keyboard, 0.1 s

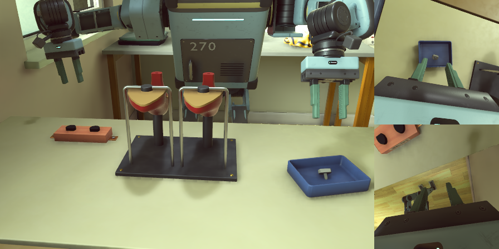R -371 314 1072, 13 99 -4, -96 13 25, 46. L 307 292 703, -4 87 -48, -100 0 8, 46. Base. Camera 436, -1 41 91, 100 1 0

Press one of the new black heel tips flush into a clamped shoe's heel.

R> a1 f4 s4 l1
